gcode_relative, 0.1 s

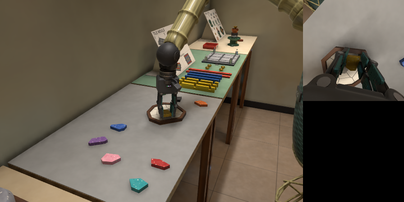R 620 -132 49, 0 0 -100, 87 49 0, 36. Camera 356 755 517, 32 -85 -42, -94 -34 -1

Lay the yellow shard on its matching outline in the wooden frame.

G91 G1 X-0.3 Y0.1 Z-1.5 A0.0 B0.0 C0.0 S30.8
